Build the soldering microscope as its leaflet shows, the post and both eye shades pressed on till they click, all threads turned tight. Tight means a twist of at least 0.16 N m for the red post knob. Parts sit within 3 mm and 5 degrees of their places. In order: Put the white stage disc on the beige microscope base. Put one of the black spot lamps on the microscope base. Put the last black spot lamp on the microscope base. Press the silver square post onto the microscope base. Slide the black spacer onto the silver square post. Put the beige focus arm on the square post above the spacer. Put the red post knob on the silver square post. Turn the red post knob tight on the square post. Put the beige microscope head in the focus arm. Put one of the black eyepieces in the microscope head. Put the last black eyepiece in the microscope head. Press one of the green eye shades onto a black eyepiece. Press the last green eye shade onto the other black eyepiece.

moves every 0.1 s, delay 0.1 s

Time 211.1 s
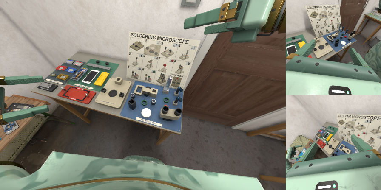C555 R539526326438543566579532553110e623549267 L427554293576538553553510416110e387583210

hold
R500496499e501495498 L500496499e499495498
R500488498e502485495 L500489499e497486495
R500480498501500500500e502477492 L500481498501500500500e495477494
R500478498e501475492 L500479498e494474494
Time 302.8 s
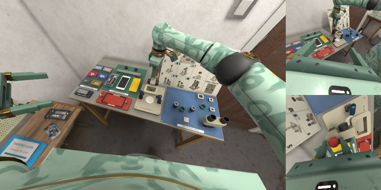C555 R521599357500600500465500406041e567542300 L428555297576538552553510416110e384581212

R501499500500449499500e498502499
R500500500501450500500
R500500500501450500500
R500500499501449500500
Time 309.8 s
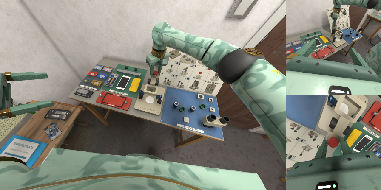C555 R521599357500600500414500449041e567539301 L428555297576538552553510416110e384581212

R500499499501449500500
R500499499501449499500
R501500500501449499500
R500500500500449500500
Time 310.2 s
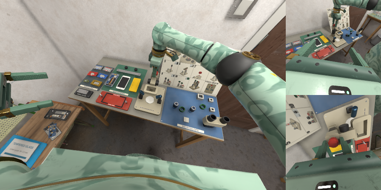C555 R521599357500600501473501404041e567542300 L428555297576538552553510416110e384581212

R500500499500449500500
R500500499501449500500
R500499500501449500500
R501500500501449500500
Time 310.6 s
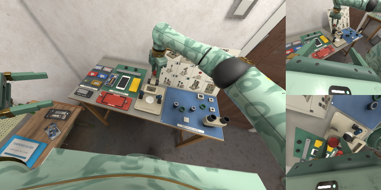C555 R521599357500600500548500412041e566545300 L428555297576538552553510416110e384581212

R500500500501449500500e499502499
R500500499501450500500
R500499499501450500500
R500500500501449499500
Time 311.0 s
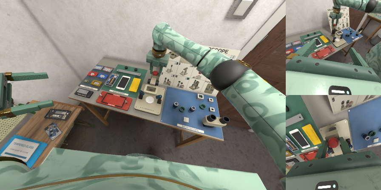C555 R521600357500600500596500471041e566547300 L428555297576538552553510416110e384581212

R500500500501449499500
R500500499500449500500
R500499499500449500500
R500499500501449500500
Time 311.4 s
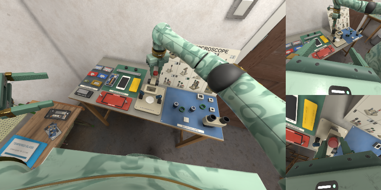C555 R521599357500600500589500546041e565549299 L428555297576538552553510416110e384581212

R501500500501461500500
R501500500500482500500
hold
hold
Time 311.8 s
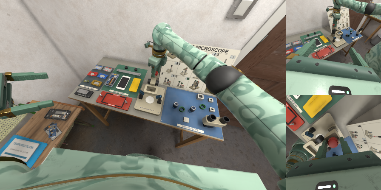C555 R521599357501600500559500580041e564551299 L428555297576538552553510416110e384581212

R500500499500500500479
hold
hold
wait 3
R500500500500522500500
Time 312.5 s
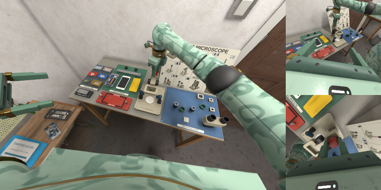C555 R521599357500600500559500581031e564551299 L428555297576538552553510416110e384581212

R500500500500543500500
R500500500499550500500e503493502
R500500500499551500500
R500499500499552500500
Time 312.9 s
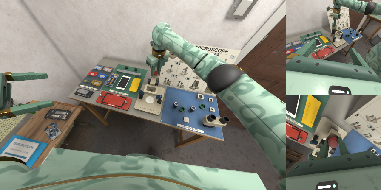C555 R521599357501600500591499542031e565549299 L428555297576538552553510416110e384581212

R500499500499550500500
R501499500500551500500
R501499500500551501500
R500499500499551501500
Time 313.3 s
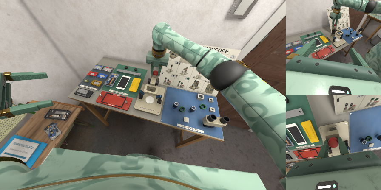C555 R521599357501600500594499466031e566547300 L428555297576538552553510416110e384580212

R500499500499551501500
R500499500500551500500
R500499500500551500500
R501499500499551501500
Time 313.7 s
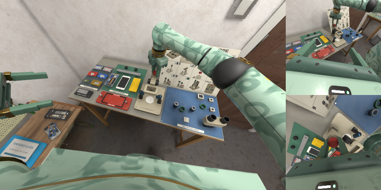C555 R521599357501600500543500410031e566545300 L428555297576538552553510416110e384580212

R501499500499551500500e501490500
R501499500499551500500
R500499500499551500500
R500499500499551500500
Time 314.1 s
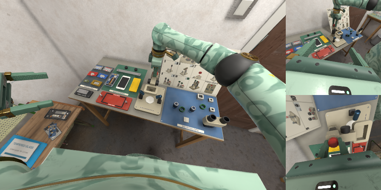C555 R521600357501600501468501405031e567542300 L428555297576538552553510416110e384581212

R500499499499551501500
R500499499499550501500
R500499499499550501500
R500499499499551501500
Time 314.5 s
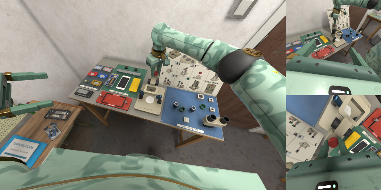C555 R521600357501600501411502454031e567539301 L428555297576538552553510416110e384581212

R500499499499552502500
R499499499499552502500e500490501
R499499500499551502500
R499499500500551501500
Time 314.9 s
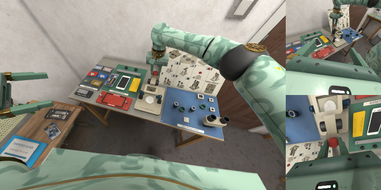C555 R521600357502600500405502530031e566536301 L428555297576538552553510416110e384581212

R499499500500551501500
R499499500500550501500
R499499500500547501500
R499499500500530501500
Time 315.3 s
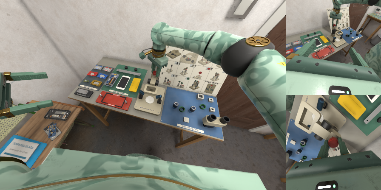C555 R521599357501600500452501588031e565532301 L428555297576538552553510416110e384580212

hold
R499499500501501501500
hold
hold
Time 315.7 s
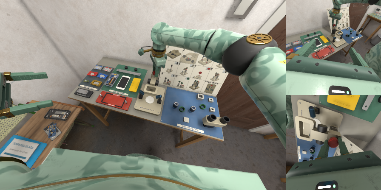C555 R521599357501600500477500597031e565531301 L428555297576538552553510416110e384580212

R499499500500500501510
hold
R500499500
hold
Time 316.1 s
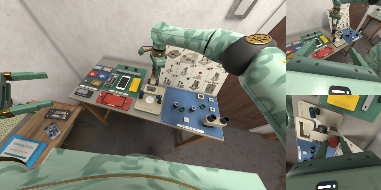C555 R521599357501600499477501597041e565532301 L428555297576538552553510416110e384580212

R500499500501496500500
R500500500501478500500
R500500499501460500500e501504501
R501500499501451500500
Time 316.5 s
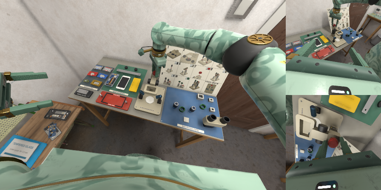C555 R521599357501600500464500593041e566532301 L428555297576538552553510416110e384581212

R501499499500449500500
R501500500500449499500
R500500500501449499500
R500500500501449500500
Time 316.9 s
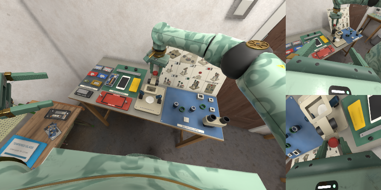C555 R521599357501600500410500543041e566535301 L428555297576538552553510416110e384581212

R501499500500449500500
R501500499500449500500
R500500499501449500500e501504500
R500500500501449500500
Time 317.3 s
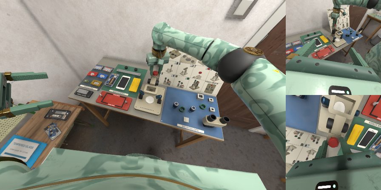C555 R521599357500600500405500467041e567539301 L428555297576538552553510416110e384581212

R500499500501449499500
R500500499501449499500
R500500499501449500500
R501500500500449500500
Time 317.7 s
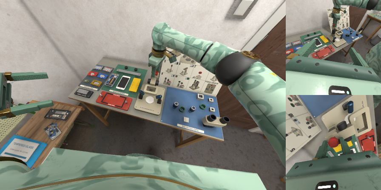C555 R521599357501600501455501411041e567542300 L428555297576538552553510416110e384581212

R501500500500449500500
R500500499501449500500
R500499500501449500500
R500500500501450500500e498502500
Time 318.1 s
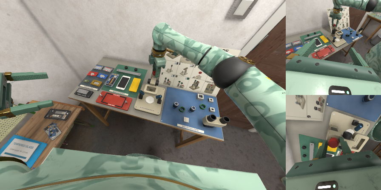C555 R521599357500600500531500405041e566545300 L428555297576538552553510416110e384581212

R500500499501449500500
R500499499501449500500
R500500500501449500500
R500500500501449500500
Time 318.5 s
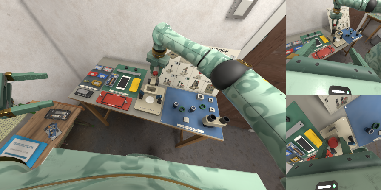C555 R521600357500600500588500453041e566547300 L428555297576538552553510416110e384581212

R500500499500449499500
R500499499501449499500
R500500500501448500500
R501500500500449500500
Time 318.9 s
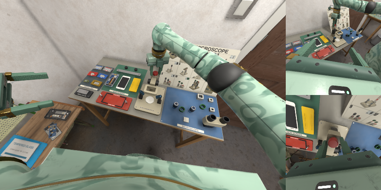C555 R521600357501600500596499528041e565549299 L428555297576538552553510416110e384581212

R500500500500452500500
R500500500500471500500
R500499499500490500500
R500499499
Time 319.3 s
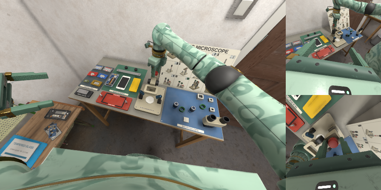C555 R521600357501600500560500580041e563551299 L428555297576538552553510416110e384581212

R500499500500500500479
R500500500
hold
hold
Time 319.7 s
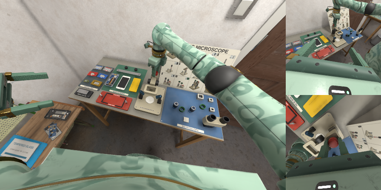C555 R521600357501600500559500581030e563551299 L428555297576538552553510416110e384581212

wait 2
R500500500500523500500
R500500500500545500500e505494502
R500499500500553500500
R500499500500553500500
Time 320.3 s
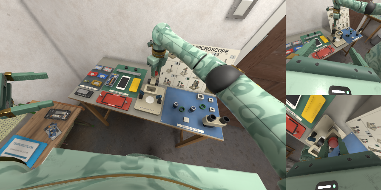C555 R521599357501600500582500557030e564550299 L428555297576538553553510416110e384581212

R500499500500552500500
R501499500500552500500
R501499500499553500500
R500499500499554500500
